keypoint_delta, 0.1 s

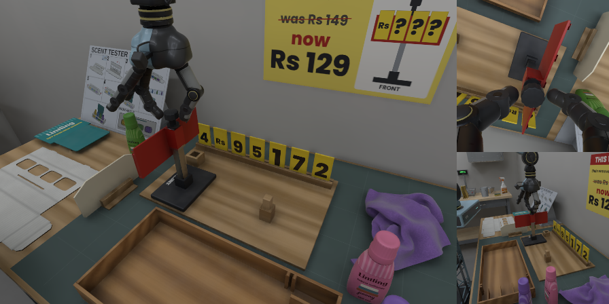R -141 261 542, -4 100 0, -97 -4 24, 39, tips 0 -32 176, 30 125 157, 0 30 178, -30 124 157. Camera 1349, -3 57 82, 100 5 0

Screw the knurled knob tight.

R500500501506500522495500472t500500500i500499500m500500500r500500500
